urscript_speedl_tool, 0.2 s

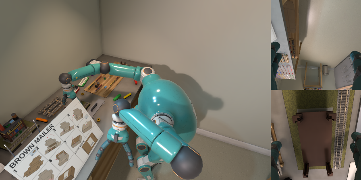R -396 813 793, 2 100 -1, 94 -2 -33, 126, tips 0 -75 145, 12 74 147, -12 74 147. L -47 659 334, -9 88 -47, 98 -1 -20, 126, tips 0 75 145, 12 -74 147, -12 -74 147. Base. Camera 866, 4 63 78, 100 -6 0

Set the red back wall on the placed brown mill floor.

speedl(in_tool([0.004, 0.003, -0.102, 0.00, 0.00, 0.00]), a=5) # right
rq_move(0) # right
set_thumb([0.000, 0.012, 0.000]) # right
set_index([0.000, -0.010, -0.003]) # right
set_middle([0.000, -0.010, 0.000]) # right
speedl(in_tool([0.000, 0.000, 0.000, 0.00, 0.00, 0.00]), a=5) # left
rq_move(0) # left
set_thumb([0.000, 0.000, 0.000]) # left
set_index([0.000, 0.000, 0.000]) # left
set_middle([0.000, 0.000, 0.000]) # left
set_base([0.000, 0.000, 0.00])
